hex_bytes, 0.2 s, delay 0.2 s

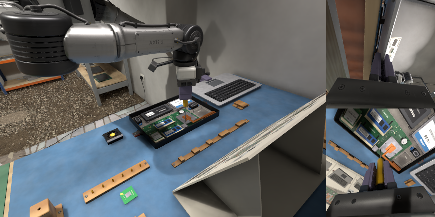R 54 271 504, 0 100 0, 2 0 100, 16. L 219 394 876, 55 0 -83, 0 -100 0, 5. Base. Camera 406, -4 54 84, 100 7 0

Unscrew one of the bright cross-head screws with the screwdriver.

7F38198028077F5DA6FFF800800800800800800FFF800800800
